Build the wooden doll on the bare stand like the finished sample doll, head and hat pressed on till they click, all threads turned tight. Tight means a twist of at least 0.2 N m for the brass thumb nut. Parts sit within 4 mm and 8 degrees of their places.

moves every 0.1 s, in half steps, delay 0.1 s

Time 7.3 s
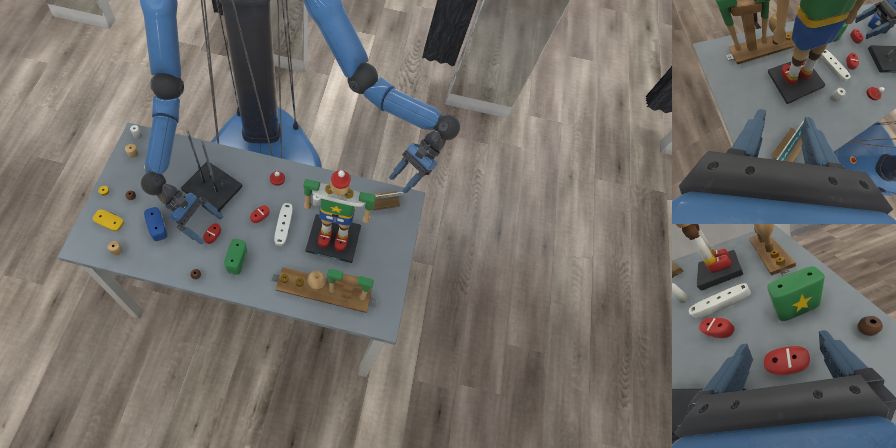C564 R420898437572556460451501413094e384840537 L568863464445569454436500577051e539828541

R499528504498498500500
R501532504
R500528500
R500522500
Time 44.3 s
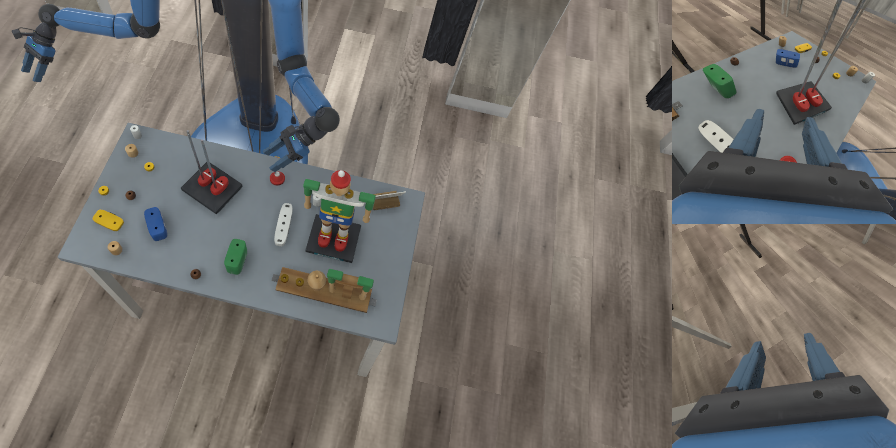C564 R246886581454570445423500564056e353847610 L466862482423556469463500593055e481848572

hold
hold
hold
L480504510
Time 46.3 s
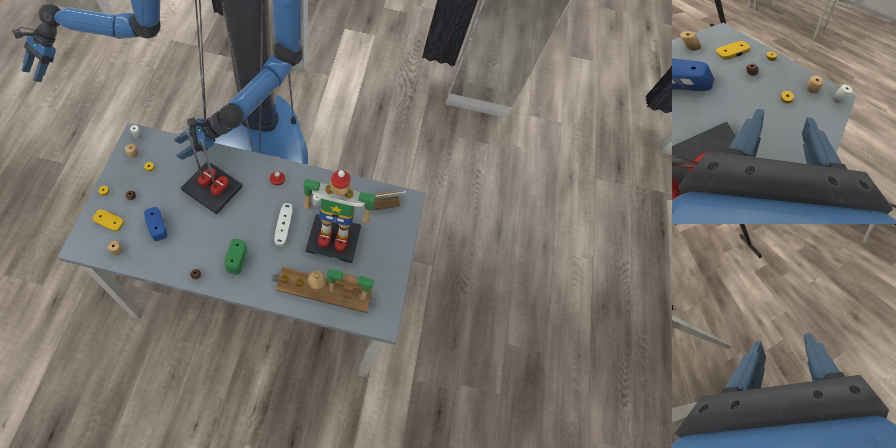C564 R246886581454570445423500564056e353847610 L380887507419555481478500597055e475849582

L393520485500506500500
L409514482
L425510483500502500500
L447514486
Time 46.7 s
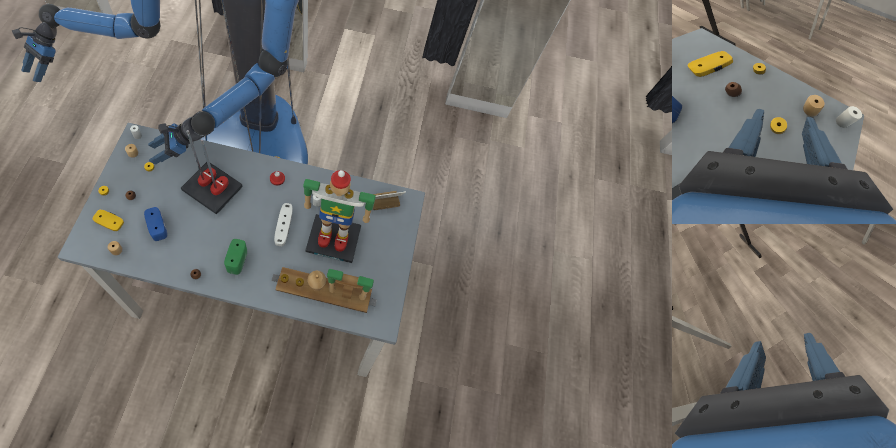C564 R246886581454570445423500564056e353847610 L359891504418556484481500598055e463847570

L467520492
L485526496
L496528497
L500518500
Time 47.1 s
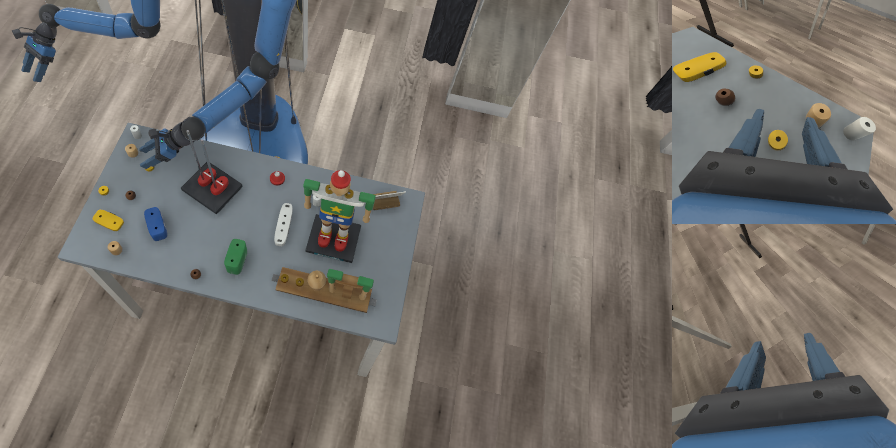C564 R246886581454570445423500564056e353847610 L355897503418556484481500598055e458845566

hold
hold
hold
hold
L504514498
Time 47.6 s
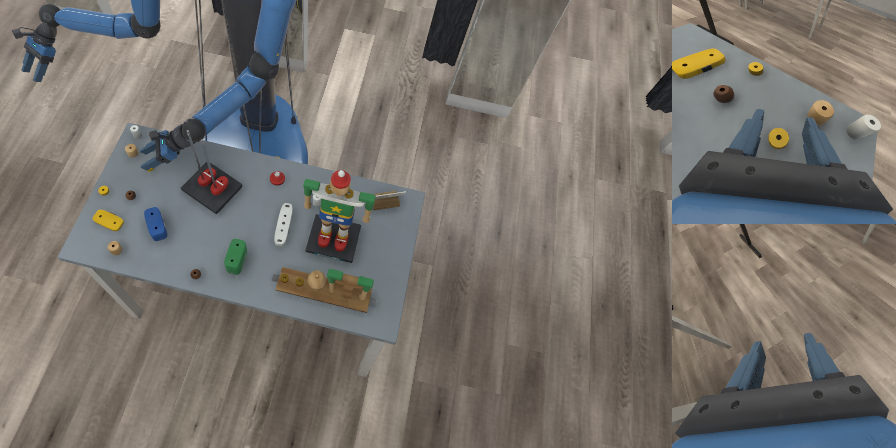C564 R246886581454570445423500564056e353847610 L355898503418556484481500598055e458845566

L504530498501500497500
L501534497
L502530499
L502524499
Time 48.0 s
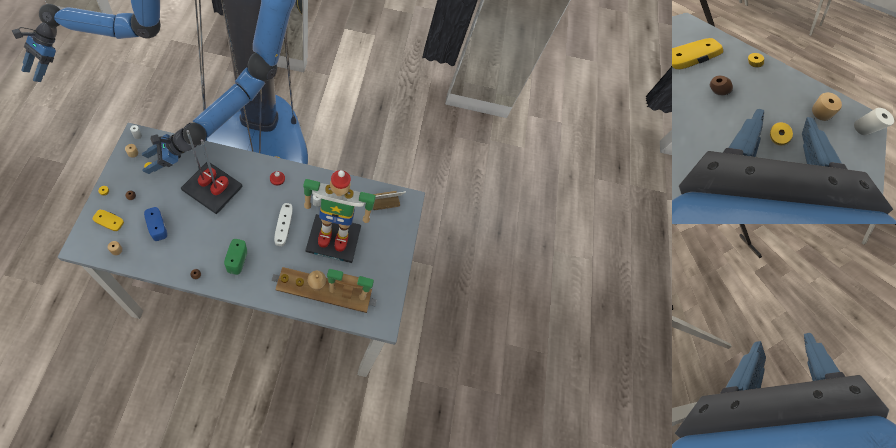C564 R246886581454570445423500564056e353847610 L355904502419557484481500598055e457844565

L500514500
L500506500
hold
hold
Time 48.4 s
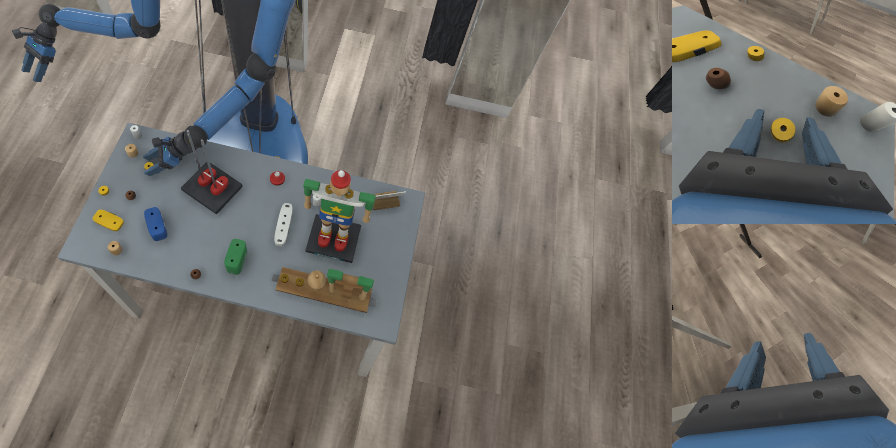C564 R246886581454570445423500564056e353847610 L355906502419557484481500598055e456844564

L500500500500500500460
L501500502500500500460
L501500502500500500460
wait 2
L500498500500500500460
hold
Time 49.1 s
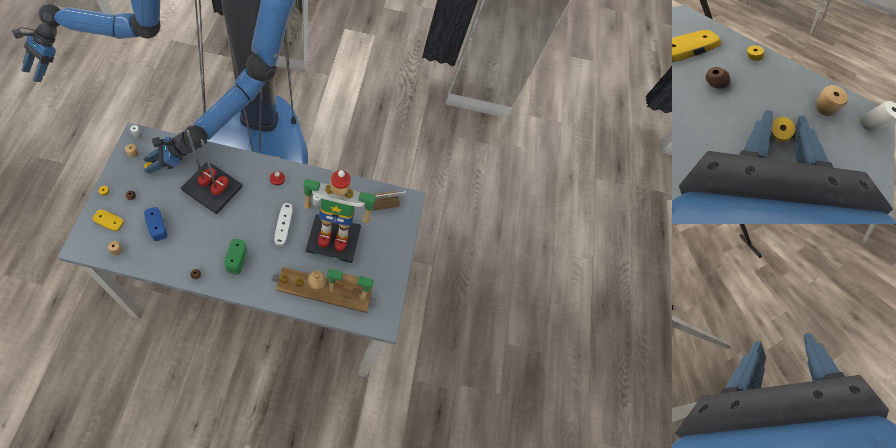C564 R246886581454570445423500564056e353847610 L355906503419557484481500598033e456844564

hold
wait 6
R514500482500498500500 L500486500
R527502460500496500500 L502468499
R543506442500494500500 L512452503
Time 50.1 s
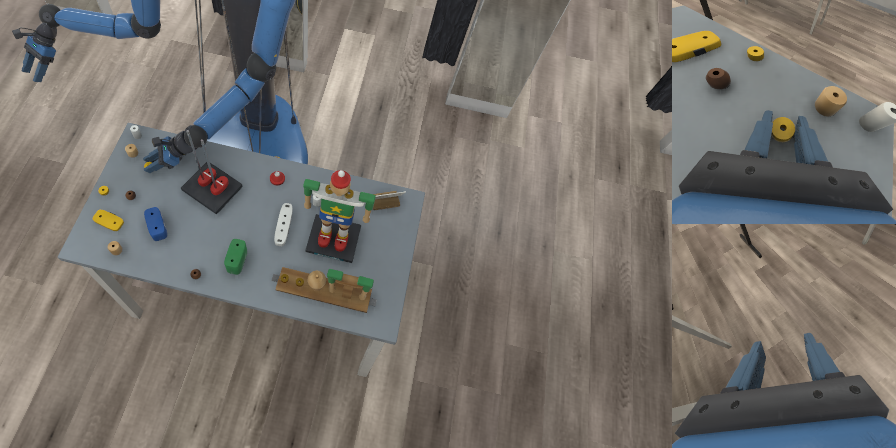C564 R248886578455570445423500563056e356847610 L355904503419557484481500598033e457845565

R553506426500492500500 L528440507501500502500
R564506411500490500500 L543426510
R570506402500488500500 L555416513499502503500
R573508398498486501500 L565410515
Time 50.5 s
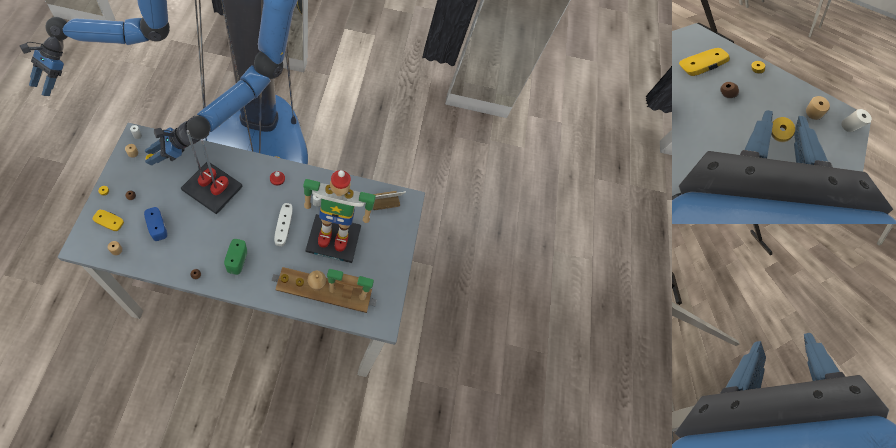C564 R260887560458570442419500558056e365848608 L362890504419556484481500598033e466847573

R572508396497486499500 L569408513
R574508395499486498500 L572406512501502502500
R574508395500486500500 L573406509
R575508397498486501500 L571406505501504502500
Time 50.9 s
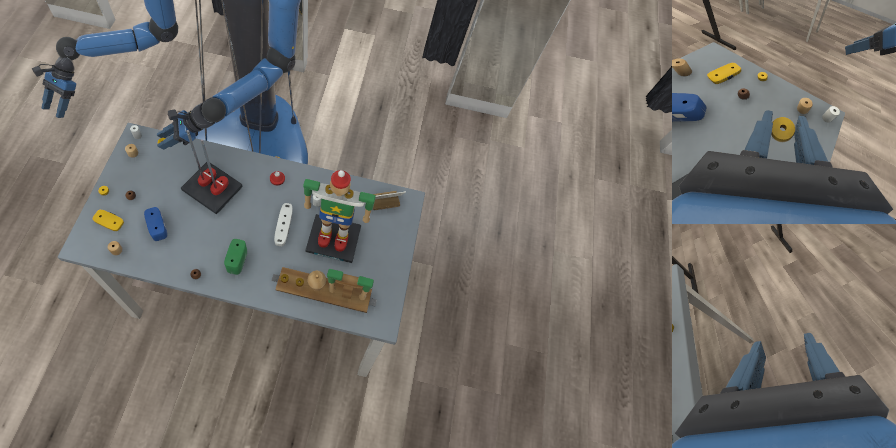C564 R277889537465570438413500550056e369849609 L378869507418555485482500598033e474849580

R574506395498484501500 L572404501
R574506395499484498500 L572404496500504500500
R574506395499482498500 L569404491498504501500
R576506395498482501500 L566404481499504503500
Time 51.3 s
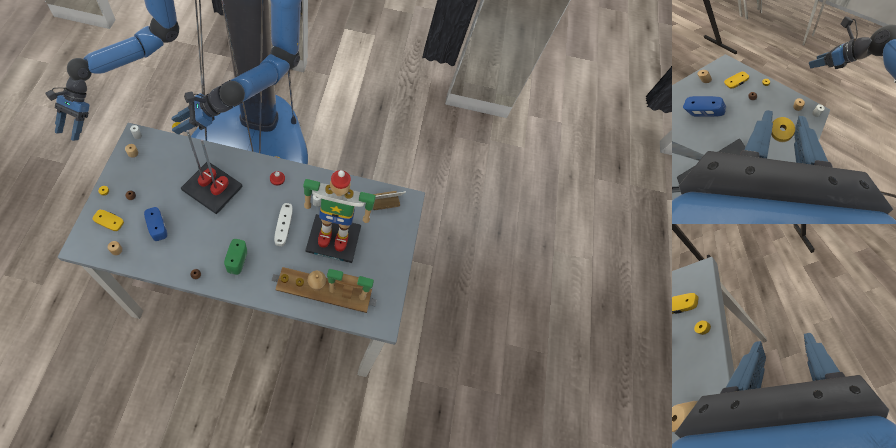C564 R291891517471570435409500541056e369849608 L392851507417555486484500599033e475849581

R576504395498482501500 L563406474500506504500
R575502397499482498500 L557412461499508503500
R572500401499482498500 L552422451501508502500
R564502411500484500500 L544440434502510499500
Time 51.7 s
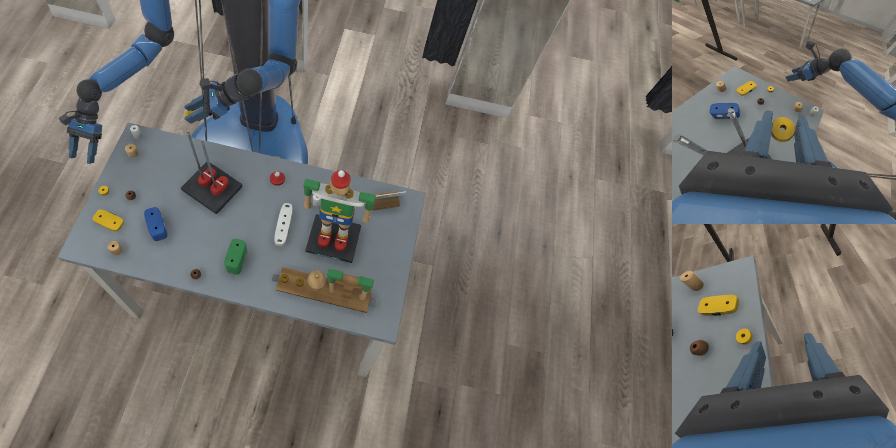C564 R310892492481569431404500527056e364848598 L408829501416553490488500599033e472847565

R555502425500486500500 L535456425501510497500
R540508445500488500500 L528472424500510496500
R528516462499492498500 L522488430499510494500
R515524480499496498500 L514502447499508494500
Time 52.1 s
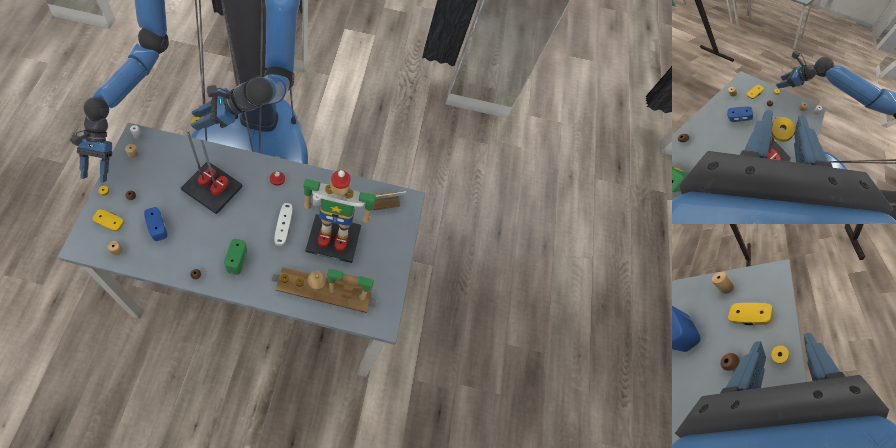C564 R320893478487570429402499518056e362846591 L414821487416554496495499600033e472842549

R504526494 L509514463
R501518502 L504522480499502498500
L502526495
L501516502
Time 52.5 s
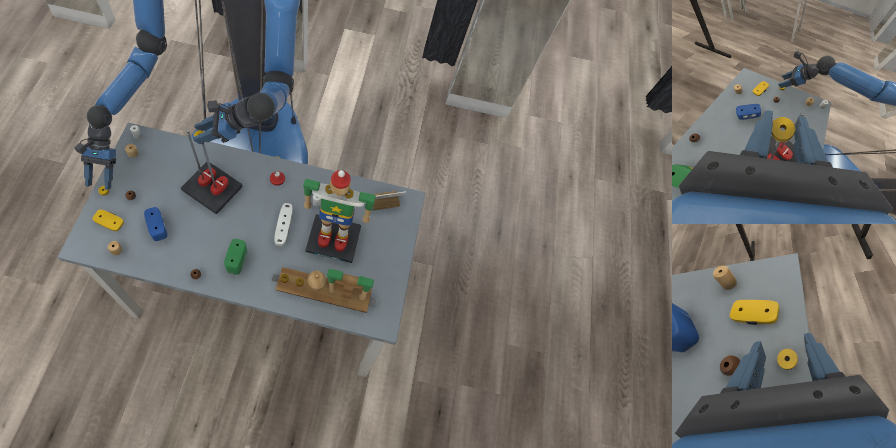C564 R322898475489569429401500516056e362846589 L417824477418557500499500600033e472838542

hold
hold
hold
L498500501
L500502504
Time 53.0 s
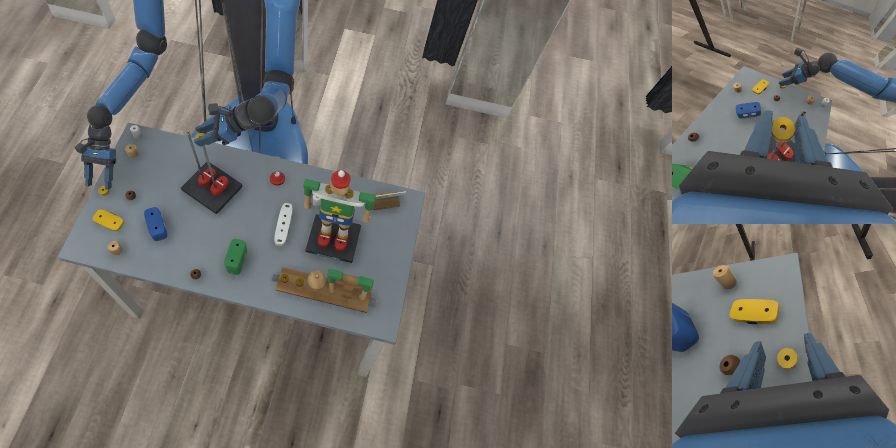C564 R322898475489569429401500516056e362846589 L417826478418557499499500600033e472839543

hold
hold
L500500500
L500506500
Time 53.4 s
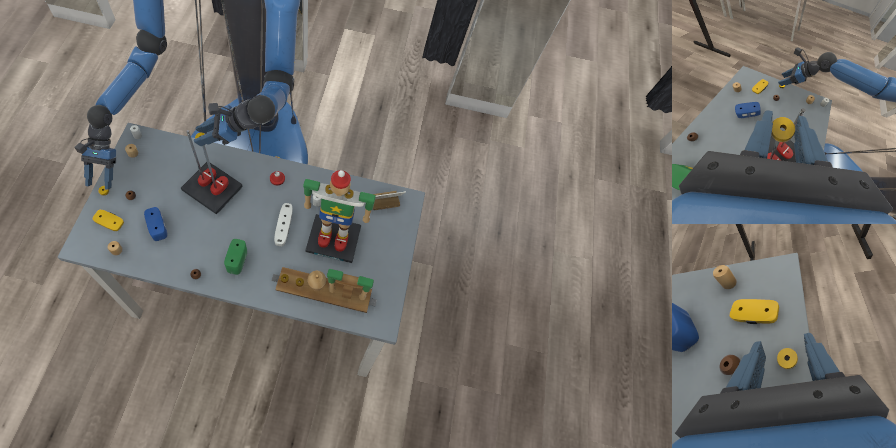C564 R322898475489569429401500516056e362846589 L417826478418557499499500600033e472839543

L500510500
L500510500
L501510502
L501510502
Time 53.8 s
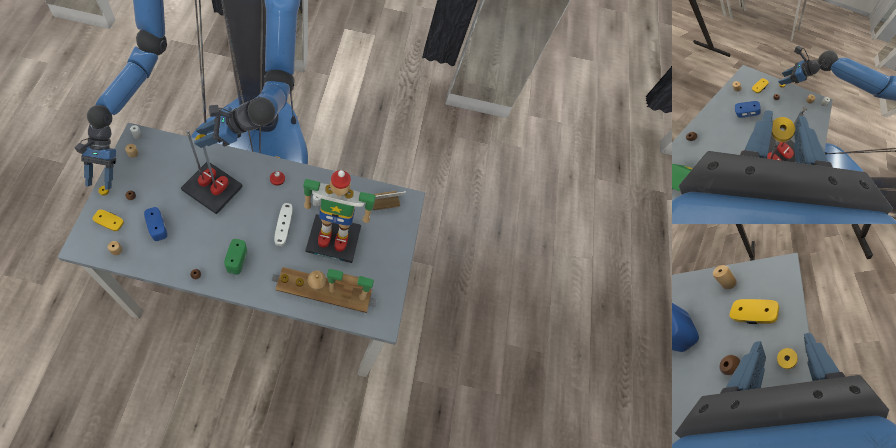C564 R322898475489569429401500516056e362846589 L417828478418557499499500600033e472840544

L500510500
L500510500
L500510500
L500510500
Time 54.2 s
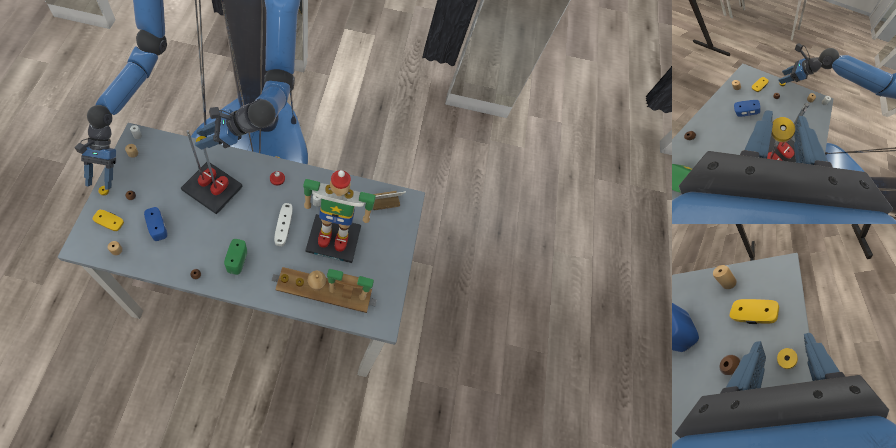C564 R322898475489569429401500516056e362846589 L417830478418557499499500600033e472840545

L501508502
hold
L500500500
L500500500502500499500
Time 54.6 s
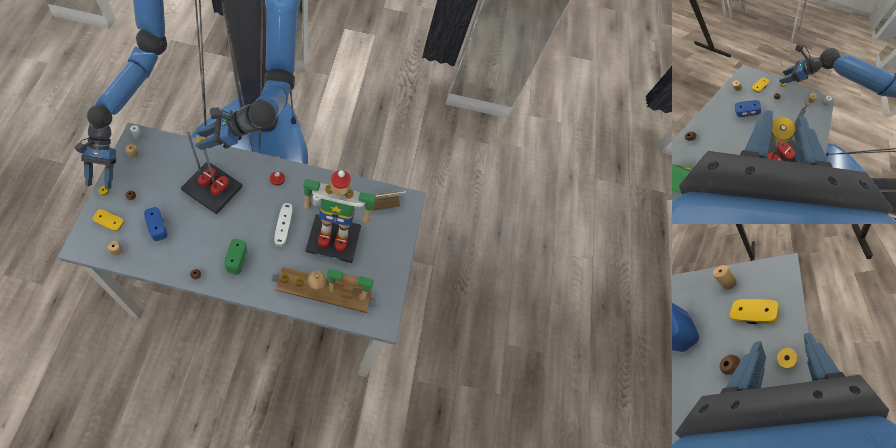C564 R322898475489569429401500516056e362846589 L417831478418557499499500600033e472840546

hold
hold
hold
hold
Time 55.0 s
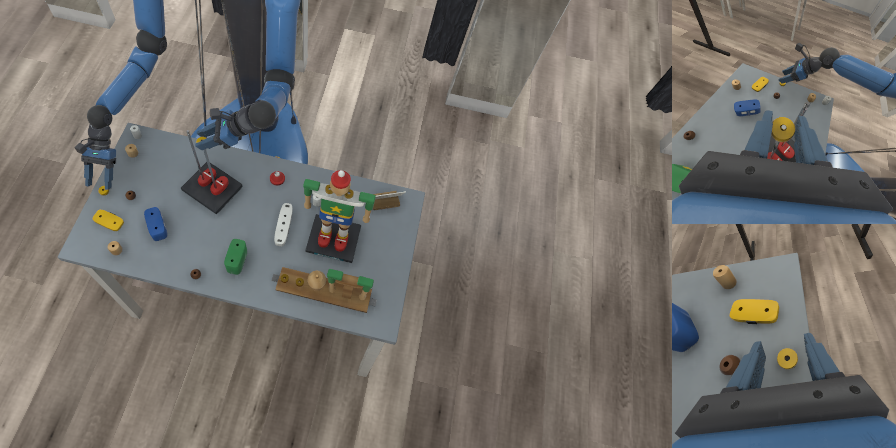C564 R322898475489569429401500516056e362846589 L417831478418557499499500600033e472840546

L500498500
L503496501
L503494501
hold
L500500500
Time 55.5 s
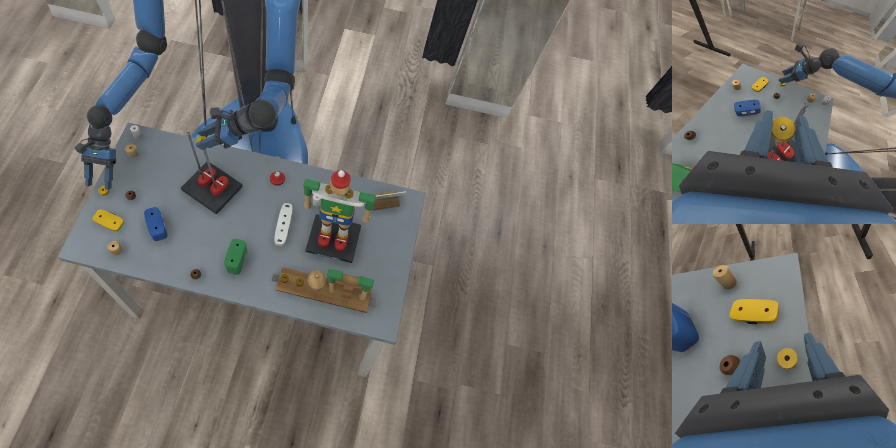C564 R322898475489569429401500516056e362846589 L417830478418557499499500600033e472840546

L500504500
L501506502
L501506502
L500504500
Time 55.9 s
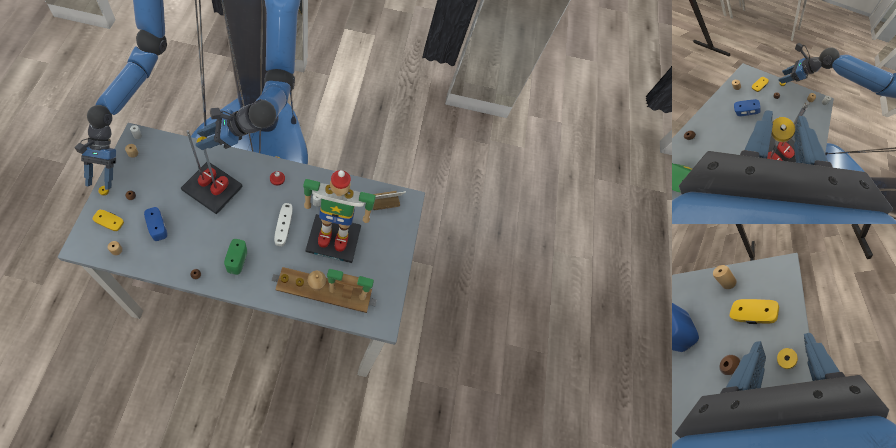C564 R322898475489569429401500516056e362846589 L417831478418557499499500600033e472840546

hold
hold
L500518500
L500538500
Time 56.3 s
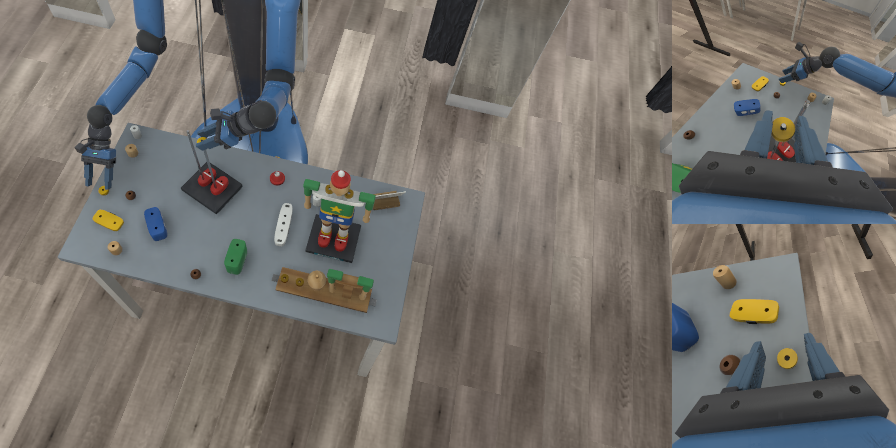C564 R322898475489569429401500516056e362846589 L417832478418557499499500600033e472841547

L501556502
L501568502
L500584500
L500596500
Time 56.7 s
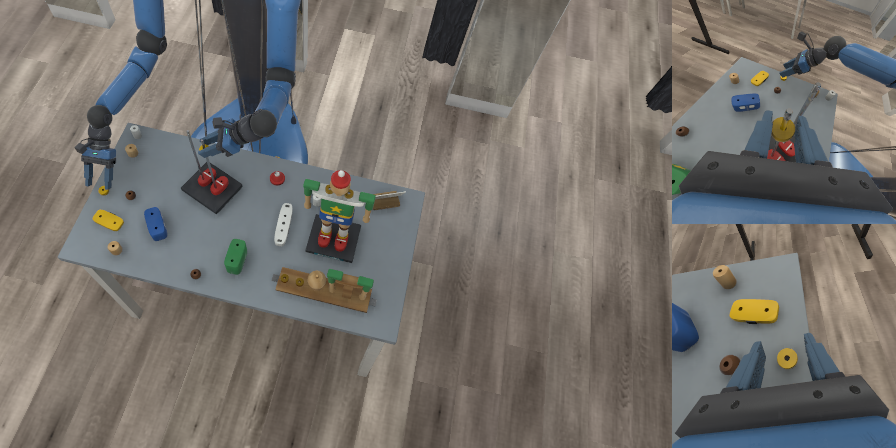C564 R322898475489569429401500516056e362846589 L417845478418557500499500600033e473843553

L500602500
L500602500
L500604500
L500602500
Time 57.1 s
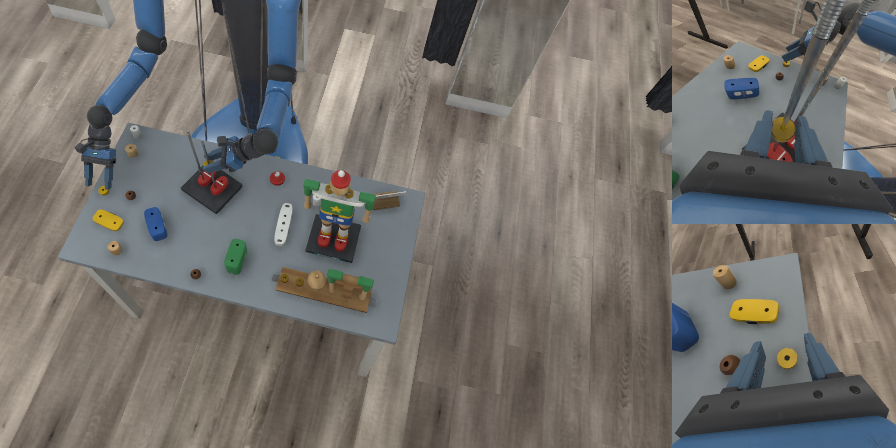C564 R322898475489569429401500516056e362846589 L417865478417556500499500600033e473845557

L500594500
L501582502
L501566502
L502552499
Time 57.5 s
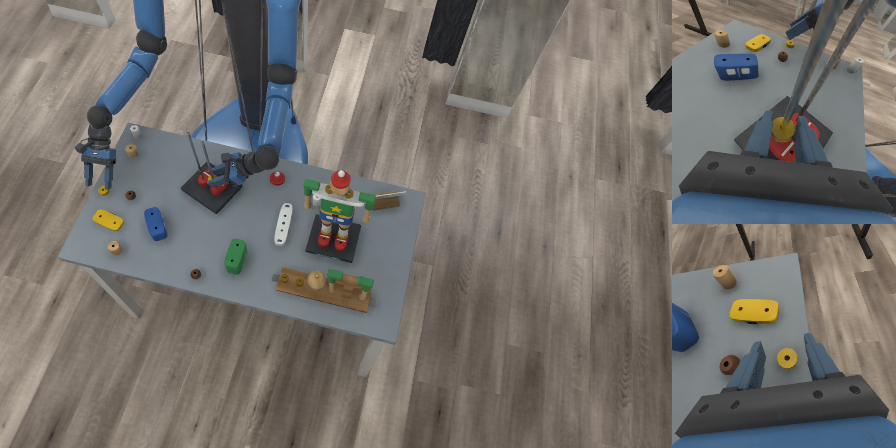C564 R322898475489569429401500516056e362846589 L417888478417556500499500600033e473845557

L502534499
L500520500
L500510500
hold
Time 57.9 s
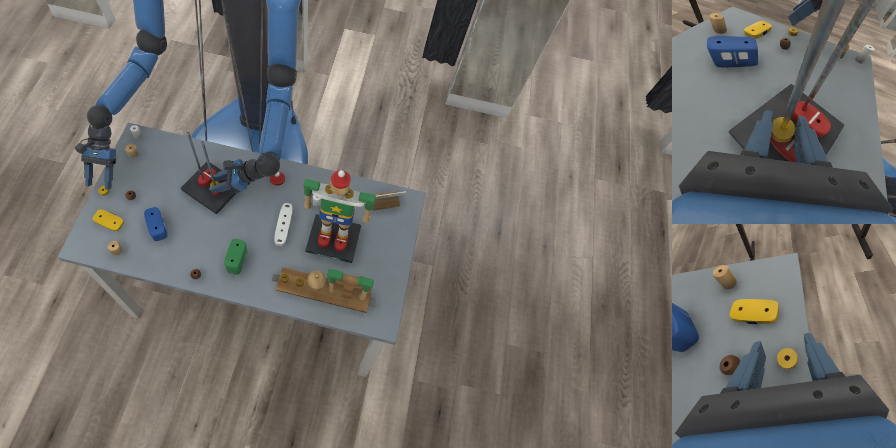C564 R322898475489569429401500516056e362846589 L417895478418557499499500600033e473844556

hold
hold
hold
R500514500
R503528501
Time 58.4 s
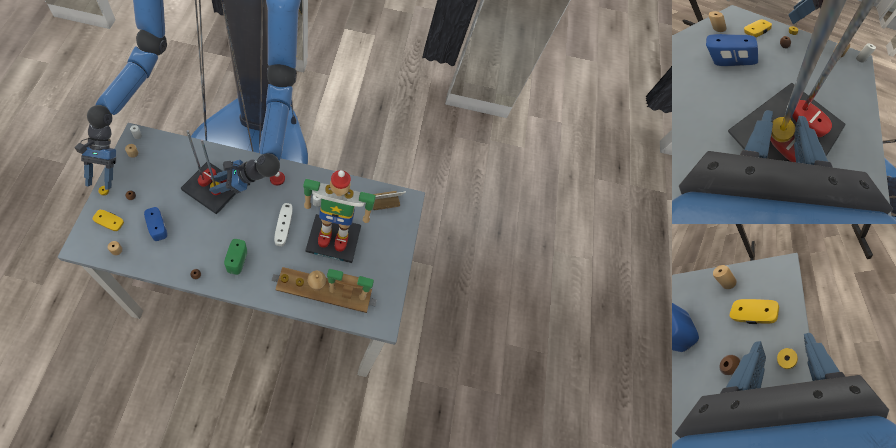C564 R322899475489569429401500516056e362846589 L417895478418557499499500600033e473844556

R503532501
R500528500
R500522500
R500514500
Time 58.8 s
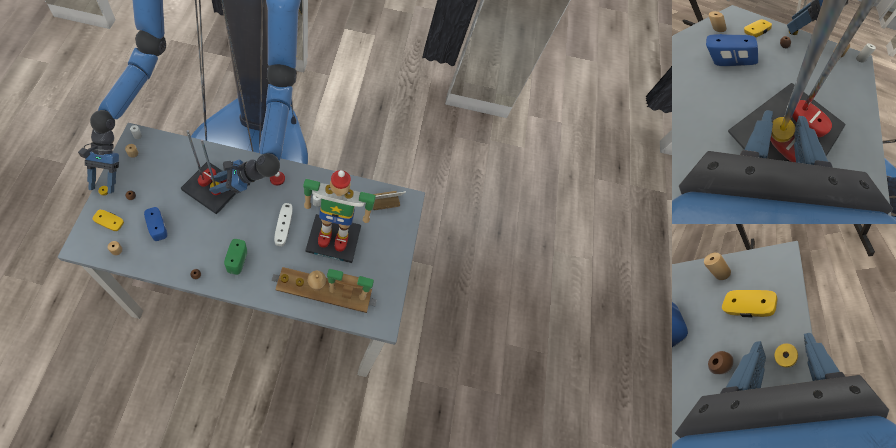C564 R322906475489569429401500516056e361845587 L417895478418557499499500600033e473844556

R500506500
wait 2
R500500500500500500460
R500500500500500500460
R500500500500500500460
hold
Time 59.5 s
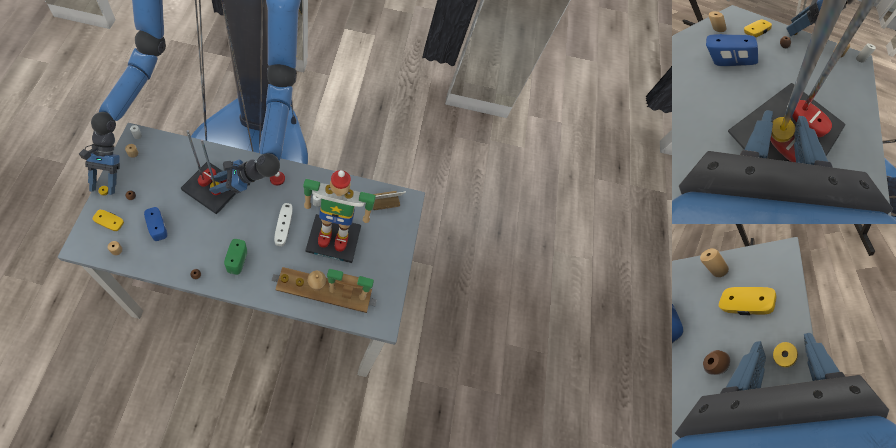C564 R322907475489569429401500516056e361845587 L417895478418557499499500600033e473844556

hold
R501498502500500500460
R501498502500500500490
R500500500500500500490
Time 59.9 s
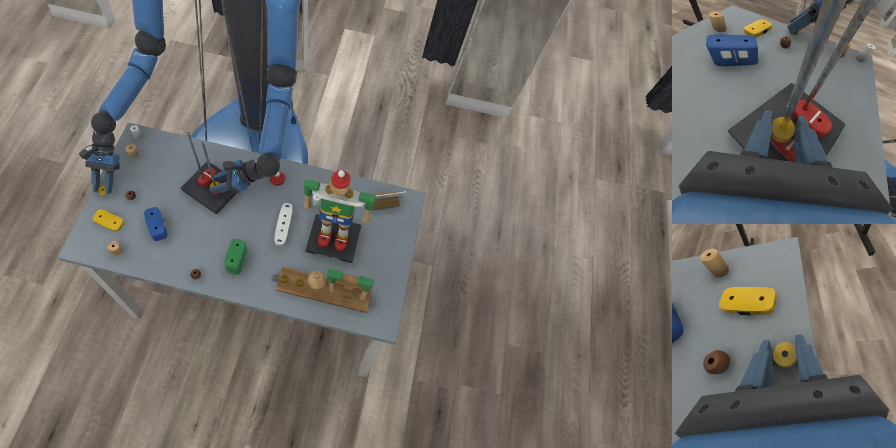C564 R322907475489570429401500516033e361845587 L417895478418557499499500600033e473844556

R500500500500500500490
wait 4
R500484500 L500498500500500500510
R502468499
R512452501500496500500
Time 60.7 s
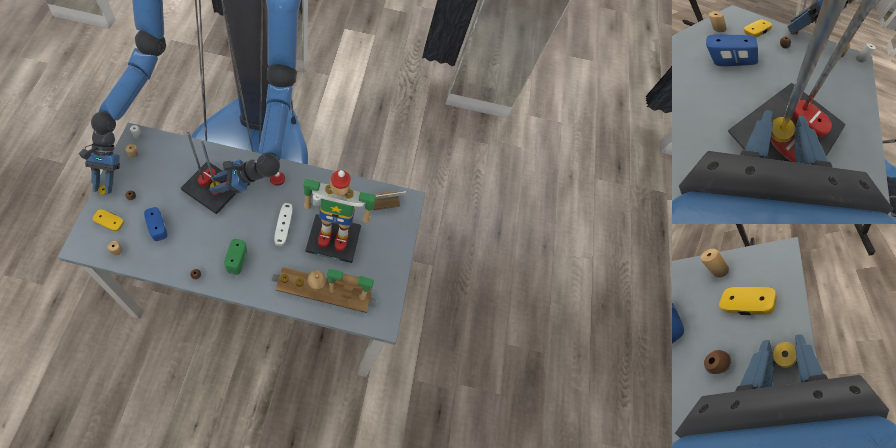C564 R322904475489569429401500516033e362845588 L417895478418557499499500600033e473844556

R527440505500492500500
R548430508500488500500
R568422507500482500500
R580418508500478500500
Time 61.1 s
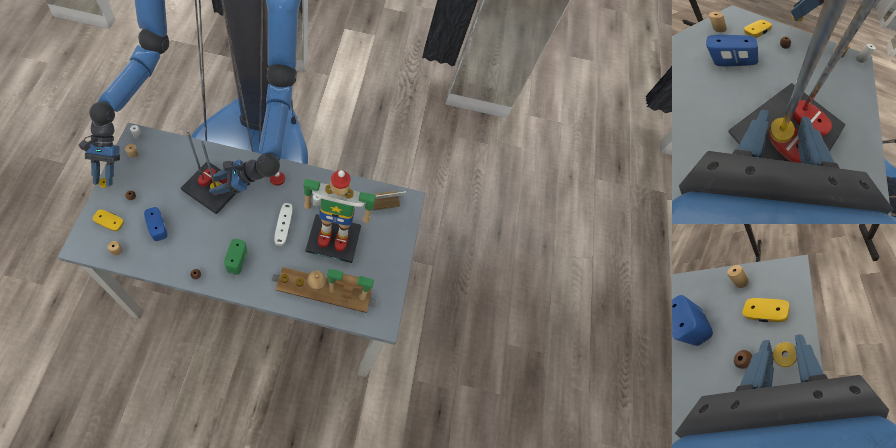C564 R330891476493570428400500509033e365847593 L417895478418557499499500600043e473844556

R582416509500474500500 L503500501
R586414512500474500500 L513494500
R588412511500474500500 L527484500498500501500
R588412511499474498500 L540476501
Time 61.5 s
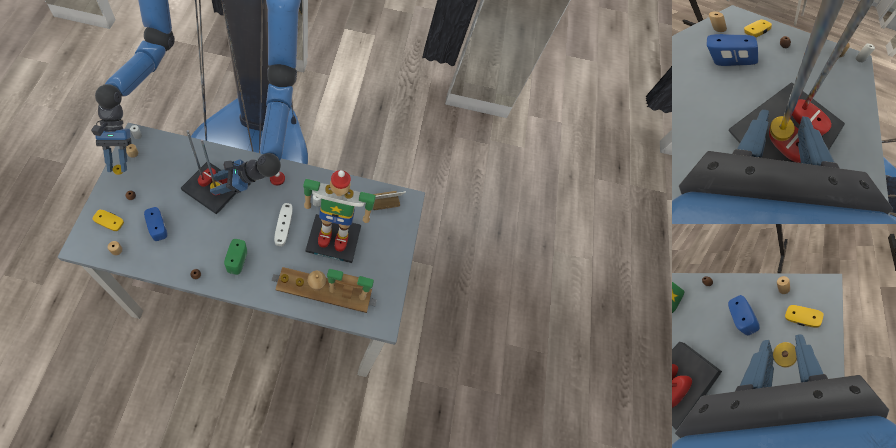C564 R348872479506570428400499491033e367848596 L419894478418557499499500600043e474845557

R586412512499476498500 L552472502500498500508
R584414513500478500500 L566474499500496500500
R586412512500478500500 L579480497500492500500
R586412512499478498500 L596490491500484500500
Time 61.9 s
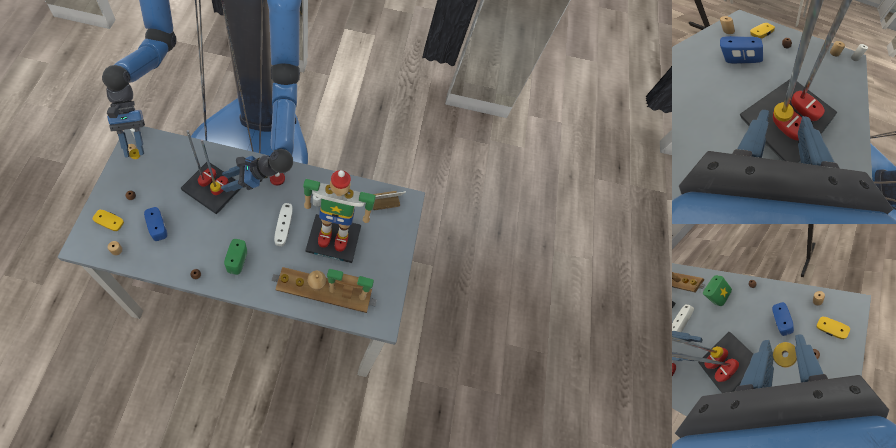C564 R367853482518569430403499474033e369847592 L432888478418556497497501600044e478845560

R586412512499476498500 L612498488500476500500
R587412514499474498500 L621500488500474500500
R588414513500472500500 L625500486500476500500
R588424508502470499500 L626500486501476502500
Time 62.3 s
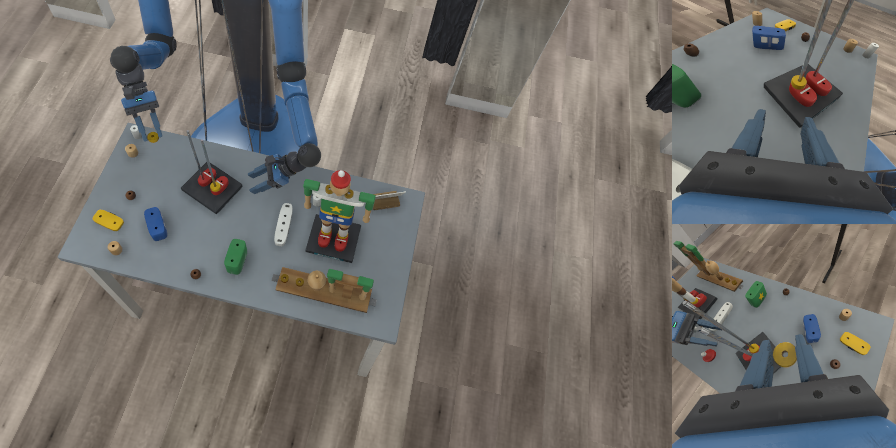C564 R386834485531569434410499457033e371845583 L457888476419556483479501598051e483846562

R584436504502468499500 L626500486500476500500
R575456499502472499500 L623498487500476500500
R564474495500480500500 L618494487500476500500
R548496494500486500500 L604494490500478500500
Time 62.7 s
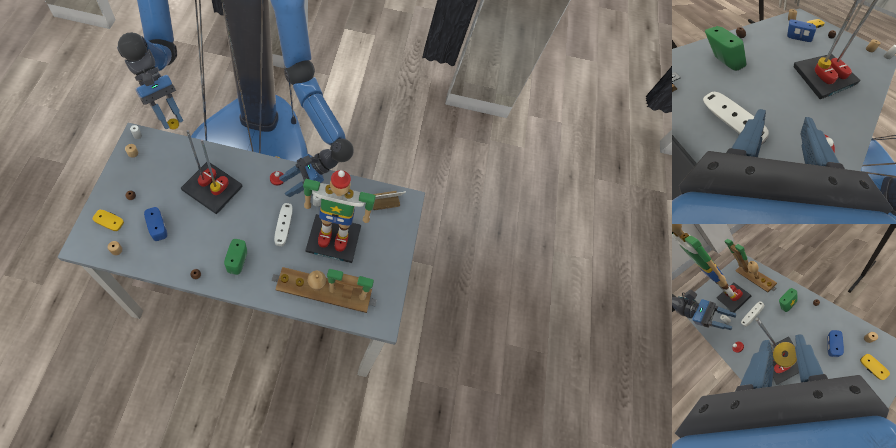C564 R403822485544570443421500439033e374840571 L484887473423555468462500593051e491844560

R531512496500490500500 L589496490502480499500
R514524498 L565504491502484499500
R504526498 L543514493499488498500
R499516498 L521524499
